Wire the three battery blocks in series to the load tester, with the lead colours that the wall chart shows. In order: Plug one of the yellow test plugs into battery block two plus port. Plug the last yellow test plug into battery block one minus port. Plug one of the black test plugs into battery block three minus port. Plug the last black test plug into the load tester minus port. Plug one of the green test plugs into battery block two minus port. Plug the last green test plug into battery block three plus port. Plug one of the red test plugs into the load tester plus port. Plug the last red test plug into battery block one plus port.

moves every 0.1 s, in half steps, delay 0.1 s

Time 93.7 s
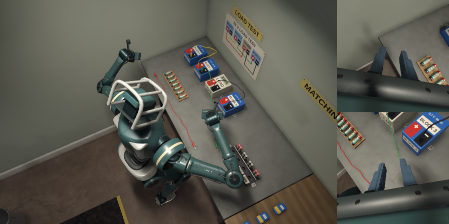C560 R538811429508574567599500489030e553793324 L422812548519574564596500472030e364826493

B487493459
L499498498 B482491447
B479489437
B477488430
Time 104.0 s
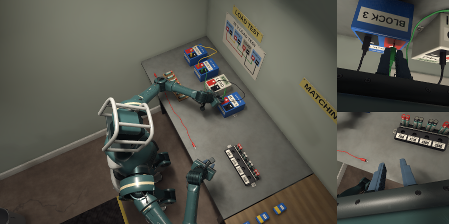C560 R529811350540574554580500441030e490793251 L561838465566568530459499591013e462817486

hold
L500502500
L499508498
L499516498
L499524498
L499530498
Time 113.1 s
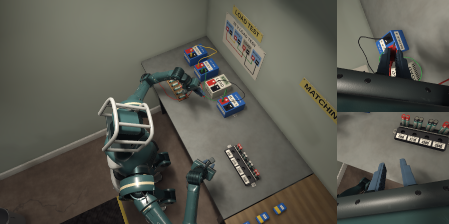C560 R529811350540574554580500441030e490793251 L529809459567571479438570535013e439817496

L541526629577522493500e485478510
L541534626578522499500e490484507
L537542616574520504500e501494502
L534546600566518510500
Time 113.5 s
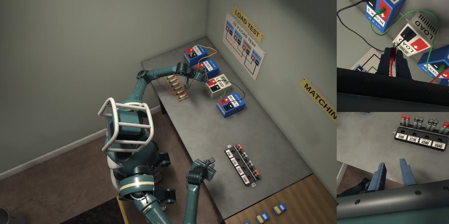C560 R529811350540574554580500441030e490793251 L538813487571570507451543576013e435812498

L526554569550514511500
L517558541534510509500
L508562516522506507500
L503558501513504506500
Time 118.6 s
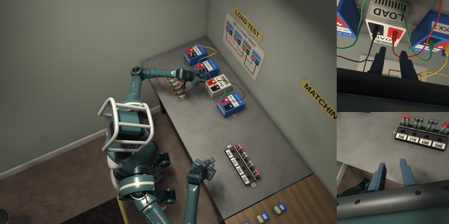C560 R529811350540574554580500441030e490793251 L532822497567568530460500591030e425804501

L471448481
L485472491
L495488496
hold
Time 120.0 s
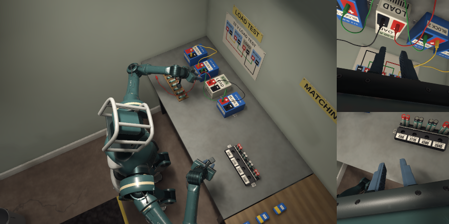C560 R529811350540574554580500441030e490793251 L525811493566569529450511586030e422798502

L495508508471466488500e499520498
L493510512468462487500e502522496
L490512514465458487500e498524497
L486514516463454483500e497522495
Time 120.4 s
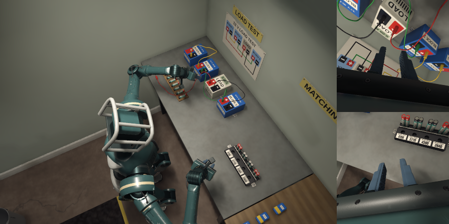C560 R529811350540574554580500441030e490793251 L524813495565570531433532567030e422803501

L484514520460450483500e492524495
L481516522458446482500e491526494
L477518527456440481500e490528492
L472520530455436479500e487526492
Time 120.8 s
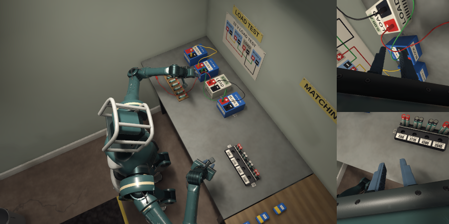C560 R529811350540574554580500441030e490793251 L520816499562571533421556527030e421808500

L465520535454434480500e483528492
L460522538455430479500e477528491
L455524541456428476500e474524489
L451524542458424475500e471522488
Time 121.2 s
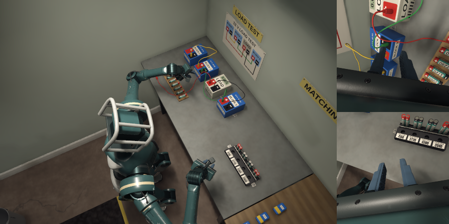C560 R529811350540574554580500441030e490793251 L513820506556574537432567469030e417814498

L444524546459422477500e471522488
L439522546461422477500e468520487
L433522548465420475500e465516487
L430520546468418476500e462514486
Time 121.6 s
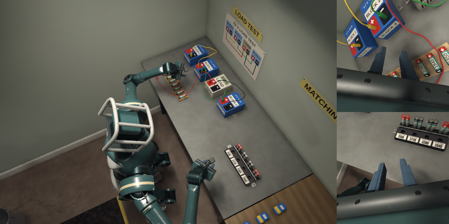C560 R529812350540574554580500441030e490793251 L502825515546577543476558422030e410819495

L427518545470420476500e462510486
L424516545475422476500e461508485
L422514541479422475500e461506485
L422508538483426478500e462502486
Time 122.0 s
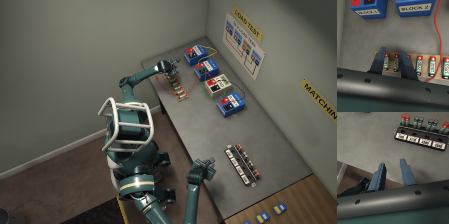C560 R529811350540574554580500441030e490793251 L486829525534580549535538414030e402822492

L422506534486430478500e462500486
L425504532489434479500e465498487
L428500528492436481500e468496487
L433498525495442482500e471494488
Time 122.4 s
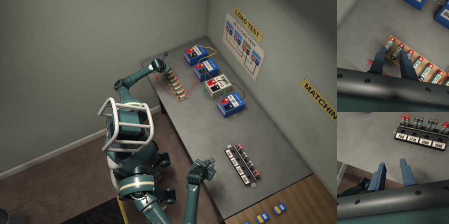C560 R529812350540574554580500441030e490793251 L470831532520582554579519441030e394823489

L438498521497448485500e471494488
L444496517499456487500e476494489
L452494514501462487500e480494491
L462494511501468490500e484494494
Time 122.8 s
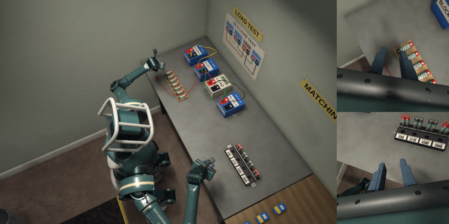C560 R529811350540574554580500441030e490793251 L457830537509582557597507475030e388821486

L469494508500476493500e488494496
L478496507501482494500e491496497
L486500504501488497500e493498497
hold
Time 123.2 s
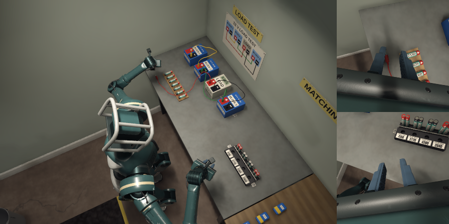C560 R529812350540574554580500441030e490793251 L450829539503581559600500495030e385821485

hold
hold
hold
L500512500500502500503
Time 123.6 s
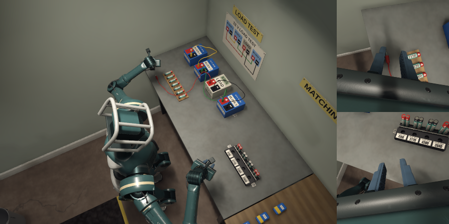C560 R529811350540574554580500441030e490793251 L449829539502581559600500497030e385820485

L499530498500502500508
L499552498
L500568500500500500506
L500578500
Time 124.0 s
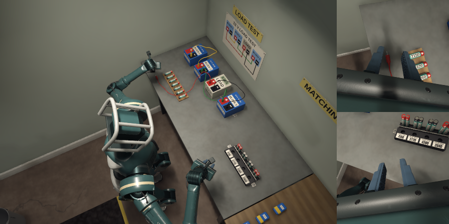C560 R529811350540574554580500441030e490793251 L449837539502581559600500496042e383822483

L500576500
L502558499
L499540498
L500520500
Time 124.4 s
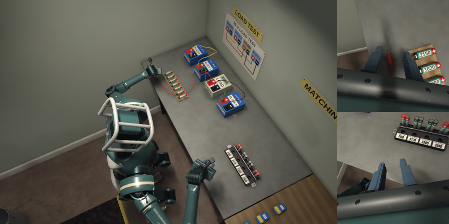C560 R529811350540574554580500441030e490793251 L449851539502581559600500496044e381826479

L500506500500500500503
hold
hold
hold
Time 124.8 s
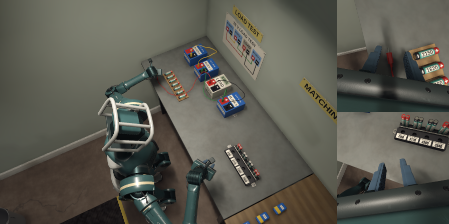C560 R529811350540574554580500441030e490793251 L449853539502581559600500496047e380826478

hold
L501508497500500500495e494496499
L501518494500500500490
L500528493
L501534494
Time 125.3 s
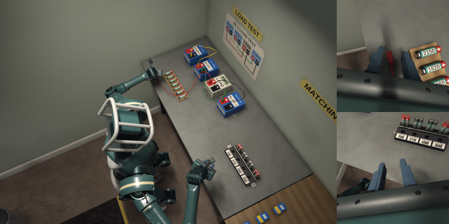C560 R529811350540574554580500441030e490793251 L449855538502581559600500497037e380826478

L501532497
L502526499
L500520500
L500514500500500500497
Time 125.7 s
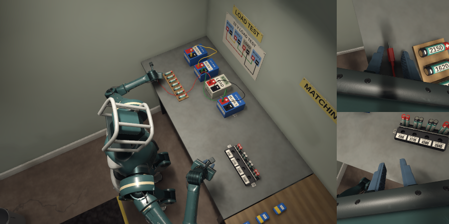C560 R529811350540574554580500441030e490793251 L450861538502581559600500497037e379828476

L500506500
hold
L499500498500500500466
hold
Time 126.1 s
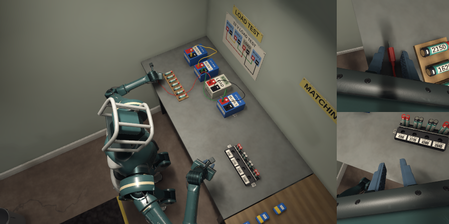C560 R529811350540574554580500441030e490793251 L449863538502581559600500497030e379828476

hold
hold
hold
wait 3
L501484502501498497500
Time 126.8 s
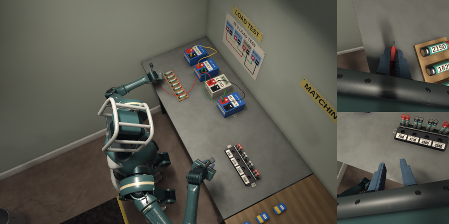C560 R529811350540574554580500441030e490793251 L449863538502581559600500497013e379828476

L502464499501496494500
L503430498502492489500
L507400496502486484500
L511380498501482480500e524488530
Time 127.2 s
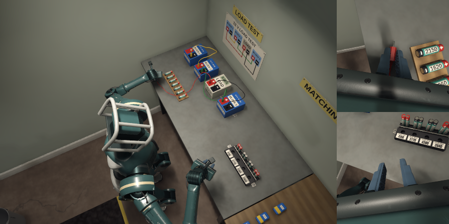C560 R529811350540574554580500441030e490793251 L450855538504580560600496500013e380828476

L518374502501476473500e537484538
L532376513500468464500e542468549
L547382524500462452500e549456554
L563390535498456442500e561458553
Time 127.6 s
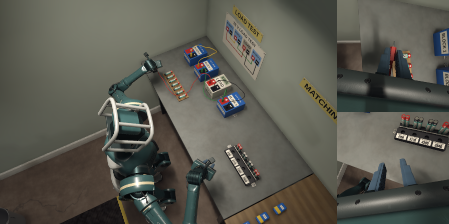C560 R529811350540574554580500441030e490793251 L454829538509579561595476517013e387824484

L574398545495450434500
L583418554490448430500
L591442563486450428500
L599472572481452427500
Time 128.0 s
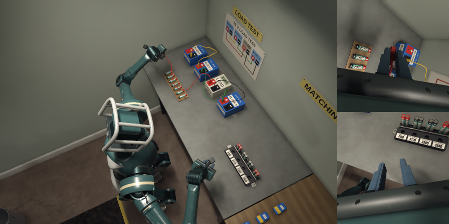C560 R529811350540574554580500441030e490793251 L469807547522574563563440548013e401815495

L604494580477452424500
L604512583473454425500
L597524580468456425500
L583546570462458427500
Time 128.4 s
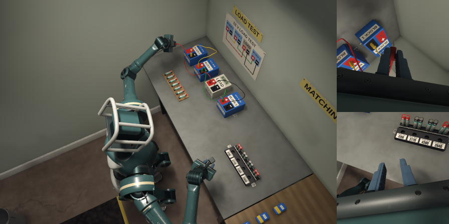C560 R529811350540574554580500441030e490793251 L490804563539569562505432573013e411804500

L568562556460462431500
L543558537470474450500
L520542520482484471500
L511534510486490483500e506512498
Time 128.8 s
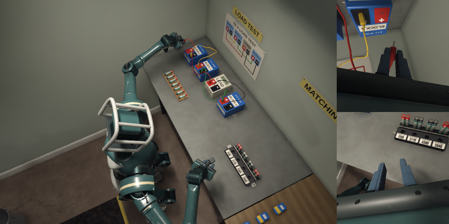C560 R529811350540574554580500441030e490793251 L504813576553563557457462582013e415795501

L510532508487492484500e513536499
L514530507487494484500e521552496
L516530506489494486500e527554494
L514528507489492486500e525550491
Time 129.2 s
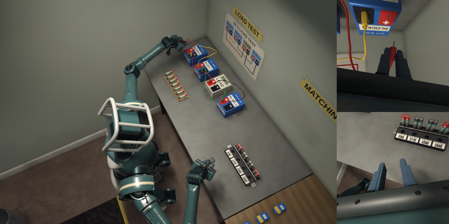C560 R529811350540574554580500441030e490793251 L506819578557561554448476582013e418801501

L513538508487490484500e528554489
L512554511485488481500e532558487
L510554508487490484500e525548486
L503536505493494493500e515530490
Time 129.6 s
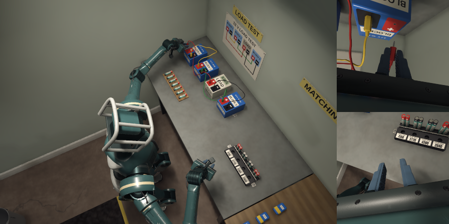C560 R529811350540574554580500441030e490793251 L509828580561560552440491580013e424813499

L498516501e504512495
L499506498500498500500
L500500500
hold
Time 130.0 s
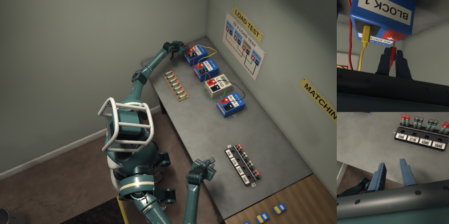C560 R529811350540574554580500441030e490793251 L510833580561559553438496578013e426817498

hold
L499504498
L501510497
L501514497
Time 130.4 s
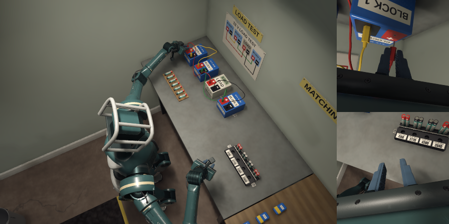C560 R529811350540574554580500441030e490793251 L509833580561559553437495578013e426817498

L502514499
L502512499
L500510500e507514496
L500506500e508514495
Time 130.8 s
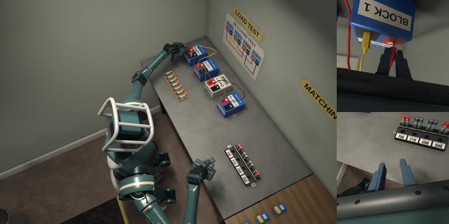C560 R529811350540574554580500441030e490793251 L510836580561559553437495578013e426818497

hold
hold
hold
L500510500
L500518500
